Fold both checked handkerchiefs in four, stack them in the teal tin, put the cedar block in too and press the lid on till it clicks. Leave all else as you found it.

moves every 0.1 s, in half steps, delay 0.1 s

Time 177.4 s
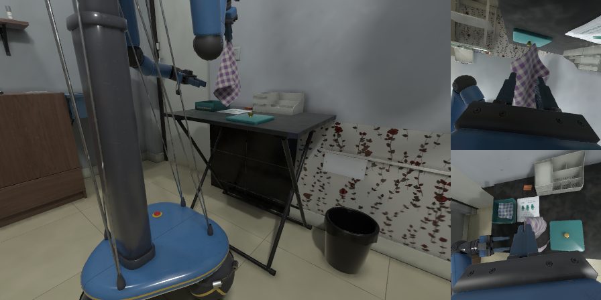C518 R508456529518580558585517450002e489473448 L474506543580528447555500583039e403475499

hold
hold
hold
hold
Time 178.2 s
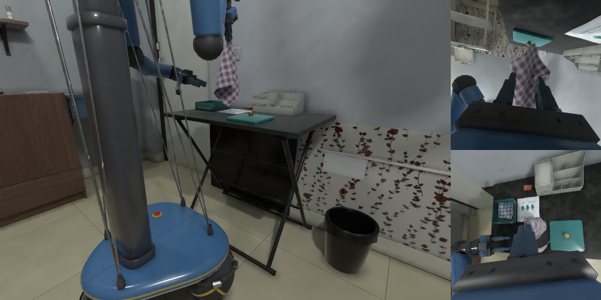C518 R508456529518580558585517450002e489473448 L474506543581528448554500584039e403475499

R501498498 L544484484498460493500
L559476477496442491500
L560476478497440489500
L556478481499446489500
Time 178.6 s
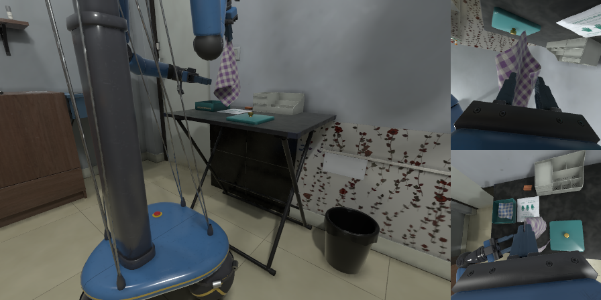C518 R508456529518580558585517450002e489473448 L487502539596521482518499598039e394473480

L552486486498458493500
L548496491499476496500
L550504500501488498500
L553510505500492500500
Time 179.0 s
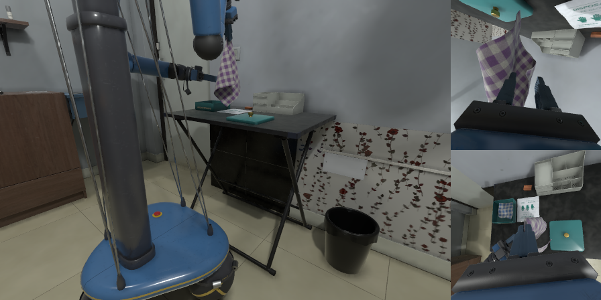C518 R508456529518580558585517450002e489473448 L498500536598517503497500600039e386472479

L544508504500494500500
L530506504
L516504503500500500491
hold
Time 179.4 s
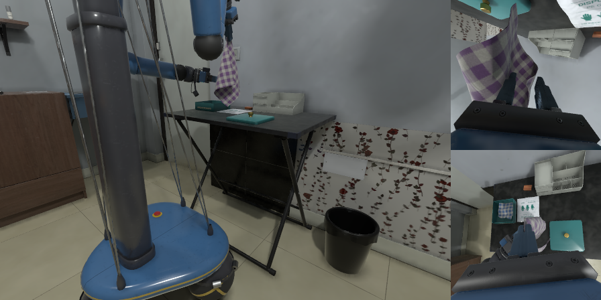C518 R508456529518580558585517450002e489473448 L505502538598517506494500600039e388473484

hold
hold
hold
hold
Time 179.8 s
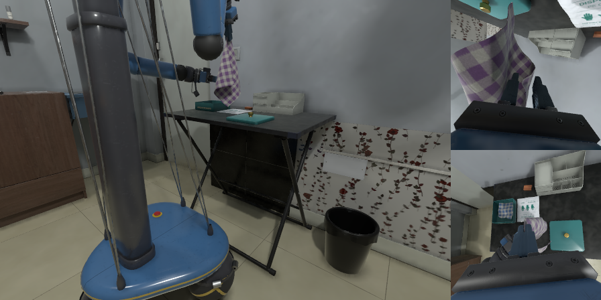C518 R508456529518580558585517450002e489473448 L505502538598517505495500600030e388473484

L500498500500500500484
hold
hold
L500500500
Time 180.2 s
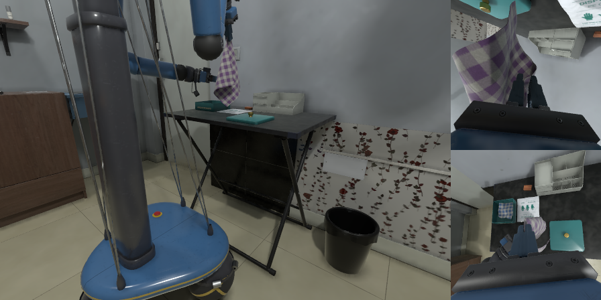C518 R508456529518580558585517450002e489473448 L505502538598517505494500600014e388473484

L500500500500500500486
hold
hold
hold
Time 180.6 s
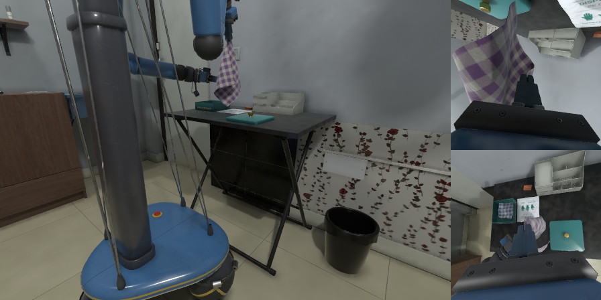C518 R508456529518580558585517450002e489473448 L505502538598517505494500600002e388473484

hold
hold
hold
hold
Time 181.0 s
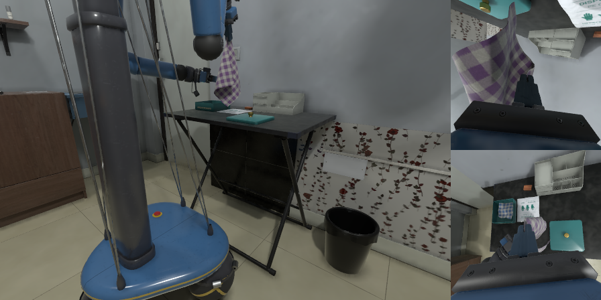C518 R508456529518580558585517450002e489473448 L505502538598517505494500600002e388473484

hold
hold
R502502501 L493496509500506506500
R504506501499498502500 L484492518499516516500
R506512502497498503500 L472488533502528528500
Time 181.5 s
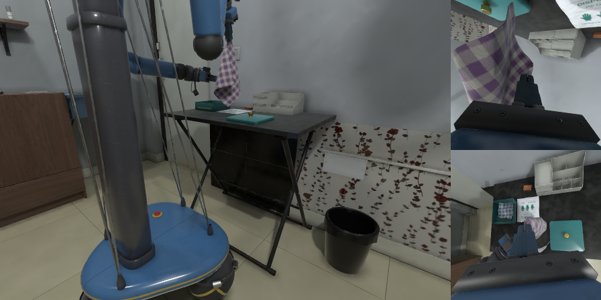C518 R508456529518580558585517450002e489473447 L504501539598521502498500600002e389473484

R507516504497498503500 L461486547504538538500
R510522507497496503500 L452484557507542550500
R512526510496496505500 L447478562513544556500
R513532514496496505500 L447470560521542556500
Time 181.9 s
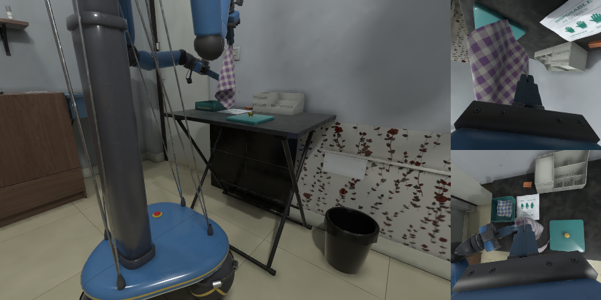C518 R511461531513582556586519452002e490473446 L494497551580555475531499595002e404475499

R513536518498496506500 L450464558530538554500
R513540520500496506500 L457458556542532550500
R515544521500496506500 L465458550552524542500
R515552519502496509500 L471460542560516536500
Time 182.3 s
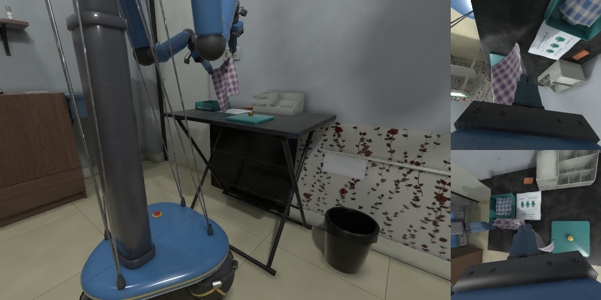C518 R514471536507583555586523454002e491473445 L483489564547586482553488584002e415472514

R514554517502498509500 L477464535561508532500
R509544511500498506500 L485470525549502526500
R506528508501498504500 L491480516532500518500
R503514505 L495490509518500509500
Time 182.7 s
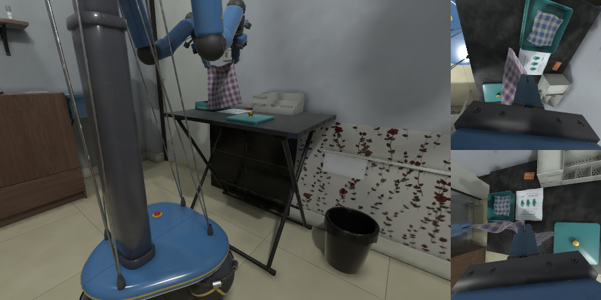C518 R516480538502583556586527456002e491473442 L480483569530595512560472575002e417472513

L499498504
hold
hold
hold
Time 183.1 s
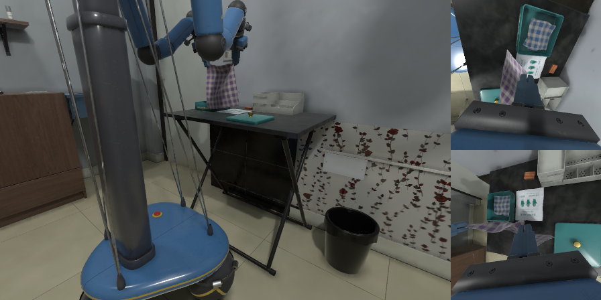C518 R516481539502583556586528456002e491474442 L479482570527595517560469574002e418472512

hold
hold
hold
hold
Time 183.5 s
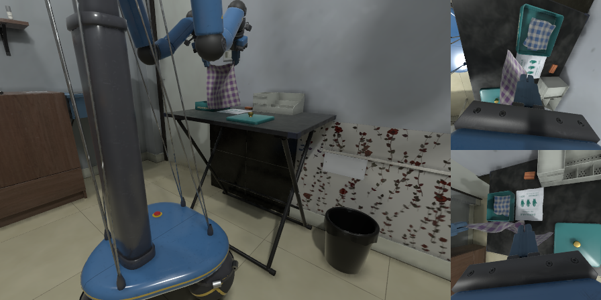C518 R516481539502583556586528456002e491474442 L479482570527595517560469574002e418472512

hold
hold
hold
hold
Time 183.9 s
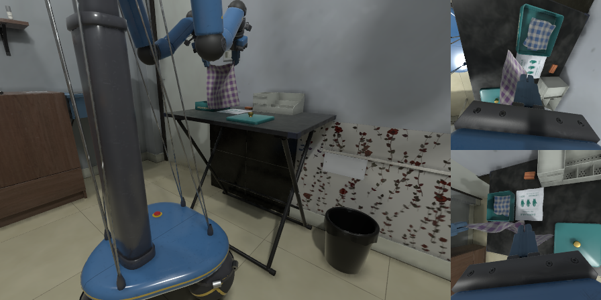C518 R516481539502583556586528456002e491474442 L479482570527595517560469574002e418472512

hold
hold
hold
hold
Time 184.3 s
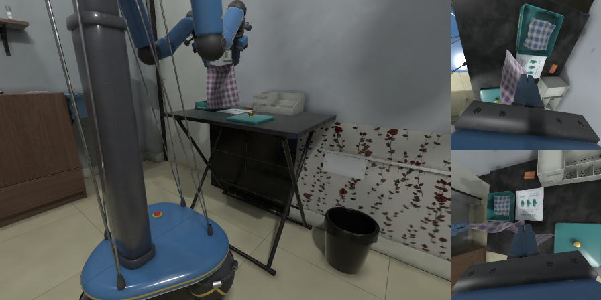C518 R516481539502583556586528456002e491474442 L479482570527595517560469574002e418472512

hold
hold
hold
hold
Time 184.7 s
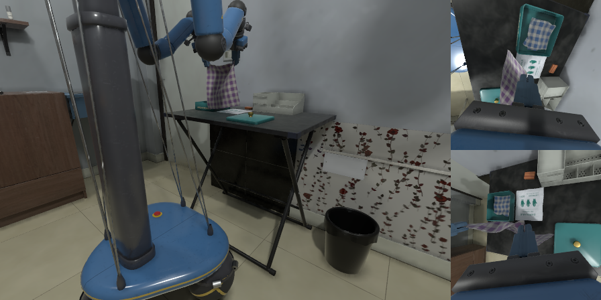C518 R516481539502583556586528456002e491474442 L479482570527595517560469574002e418472512

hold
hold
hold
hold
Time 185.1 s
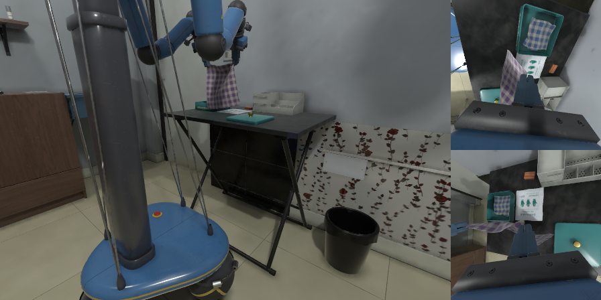C518 R516481539502583556586528456002e491474442 L479482570527595517560469574002e418472512

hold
R502502509 L498500508
R504504522500502500500 L495502517501500502500
R507506541 L491504531502498507500
R508512552501502498500 L488506540504498507500
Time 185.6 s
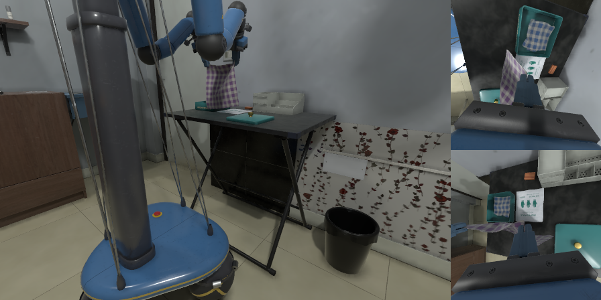C518 R517482542502583556585528456002e492473446 L479483573526595518561470574002e419472514

R503522534499502498500 L486516525503500505500
R491532504498502499500 L484530499
R476546474 L476546474
R467558457498500499500 L468558460
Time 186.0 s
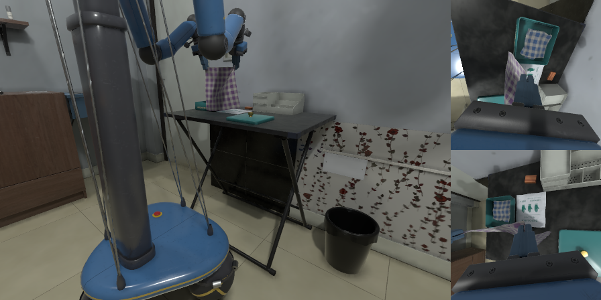C518 R516488548503584555585527454002e491473444 L475488577523596519561471574002e416473511

R462564450497496497500 L464564452502500499500
R461568447497494495500 L464568450502500499500
R460572445500492494500 L462572450503500497500
R458572444500490494500 L461572447505500497500
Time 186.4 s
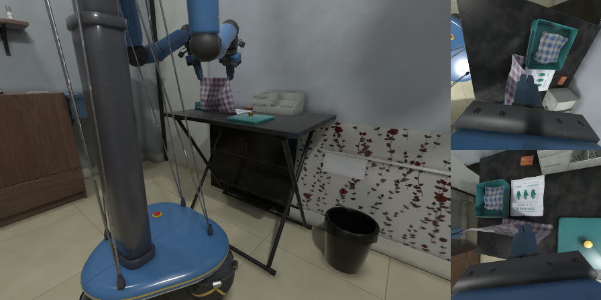C518 R508503536504584553587523456002e485475428 L468503566524595520561469573002e402475496

R456572444497488495500 L461570447506500495500
R456572444497488495500 L459570447506500495500
R454572443500488494500 L457574448506500495500
R452572442502488494500 L457574448508500494500
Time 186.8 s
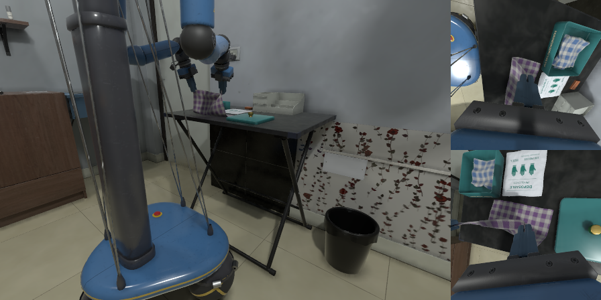C518 R498519524503585553591519464002e483474412 L458519554526593524560465572002e387472480

R454572443502488494500 L457570448509500492500
R456568444502488494500 L459566449509500492500
R459558449501488496500 L462558452509500492500
R461548454503488497500 L463548456509500492500
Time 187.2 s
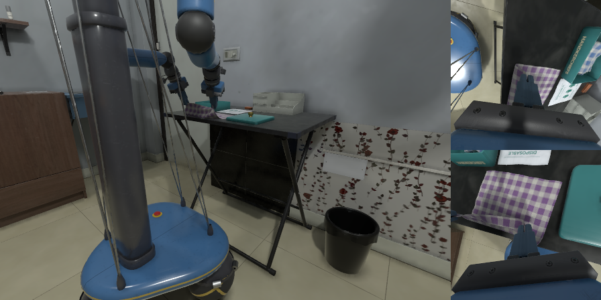C518 R489533512503584554595515472002e484471402 L450533544531591529558458570002e377467470

R464538458503488497500 L465540461508500494500
R469530462503490497505 L471532465507500496510
R479520473502492499500 L479518473505500497505
R487510486500496500523 L487508486503500497520
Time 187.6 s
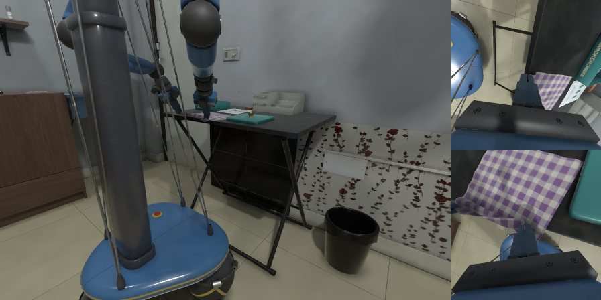C518 R481543502500583556597513481002e489468394 L442543534535587535556451567002e367461463

R493504494 L495504494
L499500498
hold
L500500500
